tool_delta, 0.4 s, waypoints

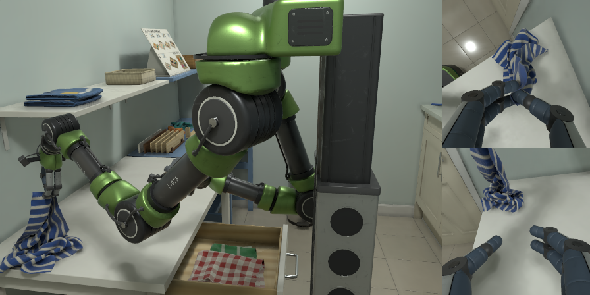R -275 519 1079, -83 53 19, 22 0 98, 40, tips 0 -29 146, 12 28 147, -12 28 147. L -522 429 1060, -21 98 5, -64 -18 75, 0, tips 0 3 141, 12 -5 144, -12 -5 144. Base. Camera 1451, -1 28 96, 100 3 0

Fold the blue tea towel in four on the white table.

R500500500500500500501t500500500i500500500m500500500 L492497478497503503500t500485492i500513494m500513493 B500500500
